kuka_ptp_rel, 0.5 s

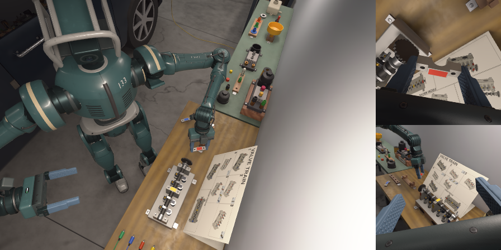R joints 10 72 9 118 -36 61 -77, 380 -218 1251, 20 96 -18, 92 -12 38, 110. L joints 85 76 -97 128 75 -67 34, 391 274 993, 24 -13 -96, 35 93 -4, 63. Torso joints 476. Base. Camera 687 -89 1903, -40 36 -84, 55 83 9

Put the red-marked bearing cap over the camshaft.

L: PTP_REL {A1 -2.22, A2 -9.00, A3 1.92, A4 -2.88, A5 3.13, A6 8.15, A7 -24.38}
L: GRIP(53.1)
